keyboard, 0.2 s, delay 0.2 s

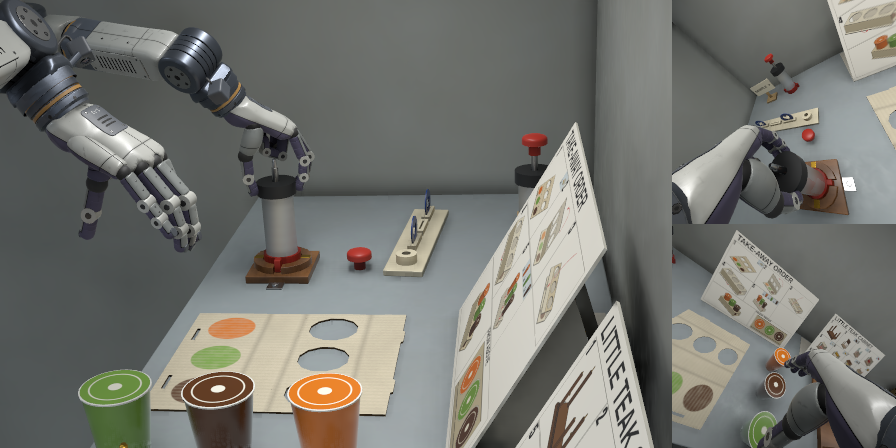R -227 363 999, 0 100 0, 96 0 -28, 96, tips 15 -12 123, 21 106 124, 4 106 125, -13 107 122, -28 104 102. L -120 473 1471, 0 100 0, -96 0 -29, 53, tips 16 -12 125, 24 -80 126, 6 -81 125, -10 -41 57, -21 -41 52. Base. Camera 614, -2 35 94, 100 7 0

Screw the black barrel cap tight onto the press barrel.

L> e17 x15 ring 0 -1 -1
